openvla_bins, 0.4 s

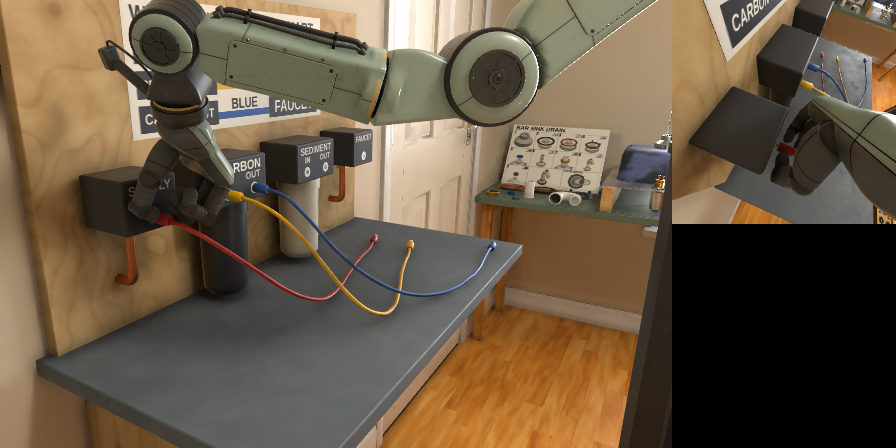R -235 1 729, -46 88 16, 49 10 86, 10, tips 22 36 129, 23 77 131, 8 52 89, -13 48 79. Base. Camera 1251, 0 -96 -29

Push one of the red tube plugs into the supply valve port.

133 130 126 130 134 130 21 128 128 128 128 128 128 128 128 128 128 128 128 128 128 128
